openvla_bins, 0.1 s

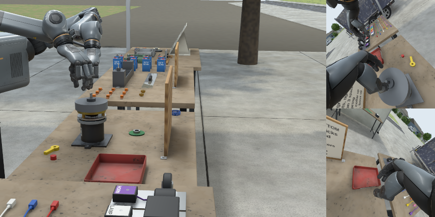R -271 -80 1389, -1 96 27, 77 18 -61, 33, tips 17 22 123, 26 71 125, 6 72 125, -13 41 67. L -293 -101 1642, -1 96 26, -12 -26 96, 48, tips 17 -15 124, 26 -79 124, 6 -79 125, -13 -40 67. Base. Camera 591, 1 -96 -27

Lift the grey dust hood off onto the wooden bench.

128 128 128 128 128 128 87 128 128 128 128 128 128 128 128 128 128 128 128 129 131 129 127 131 129 128 128 128 128 128 128 128 128 128 128 128 128 128 128 128 128
